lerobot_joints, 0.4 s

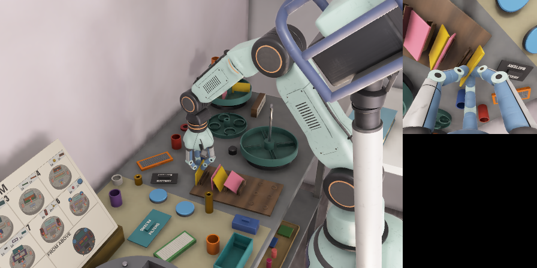R joints 17 21 106 4 43 -21, 433 -134 69, 0 0 -100, 100 2 0, 2, tips 0 -10 146, 6 5 146, -7 5 146. Torso joints 222. Base. Camera -8 947 1025, 30 -76 -58, -94 -35 -3
{"j1.pos": 16.6, "j2.pos": 21.3, "j3.pos": 106.2, "j4.pos": 4.2, "j5.pos": 43.3, "j6.pos": -20.6, "grip.pos": 1, "thumb_x.pos": 0.0, "thumb_y.pos": -10.4, "thumb_z.pos": 146.2, "index_x.pos": 6.2, "index_y.pos": 5.1, "index_z.pos": 146.0, "middle_x.pos": -6.6, "middle_y.pos": 4.9, "middle_z.pos": 145.7, "t1.pos": 222.0, "forward.pos": 0.0, "left.pos": 0.0, "turn_left.pos": 0.0}

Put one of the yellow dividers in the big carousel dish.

{"j1.pos": 18.9, "j2.pos": 15.1, "j3.pos": 107.6, "j4.pos": 4.4, "j5.pos": 48.2, "j6.pos": -18.4, "grip.pos": 0, "thumb_x.pos": 0.0, "thumb_y.pos": -2.1, "thumb_z.pos": 142.0, "index_x.pos": -1.8, "index_y.pos": -2.4, "index_z.pos": 141.0, "middle_x.pos": 1.7, "middle_y.pos": -1.9, "middle_z.pos": 140.4, "t1.pos": 222.0, "forward.pos": -0.1, "left.pos": 0.0, "turn_left.pos": 0.0}
